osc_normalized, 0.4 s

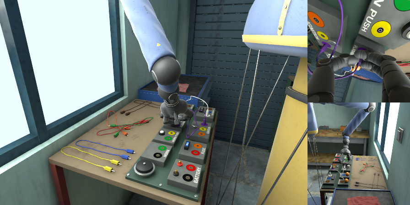R 404 -184 63, -30 -58 -76, 95 -20 -22, 0, tips 0 -10 158, 15 -2 157, -15 16 160. Base. Camera 600 581 453, -10 -93 -36, -99 10 1

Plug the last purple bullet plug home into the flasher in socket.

[-0.001, -0.002, 0.009, 0.000, 0.000, 0.000, 1.00, 0.000, -0.002, 0.001, 0.000, -0.002, 0.001, 0.000, 0.005, 0.005, 0.000, 0.000, 0.000]
